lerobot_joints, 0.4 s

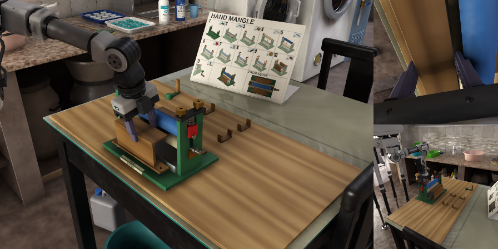R joints -70 99 98 137 100 74 -161, 612 13 122, 19 1 -98, 98 2 19, 55. Torso joints 660. Base. Camera 129 -673 609, 59 64 -49, 73 -68 0
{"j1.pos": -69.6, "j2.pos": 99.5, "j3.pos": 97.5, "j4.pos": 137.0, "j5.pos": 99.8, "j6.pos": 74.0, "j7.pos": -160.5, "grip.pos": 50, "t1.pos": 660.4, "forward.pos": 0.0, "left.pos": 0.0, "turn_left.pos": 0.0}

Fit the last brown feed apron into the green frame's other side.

{"j1.pos": -69.3, "j2.pos": 99.4, "j3.pos": 97.6, "j4.pos": 136.3, "j5.pos": 99.7, "j6.pos": 74.0, "j7.pos": -160.0, "grip.pos": 42, "t1.pos": 660.4, "forward.pos": 0.1, "left.pos": 0.0, "turn_left.pos": 0.0}
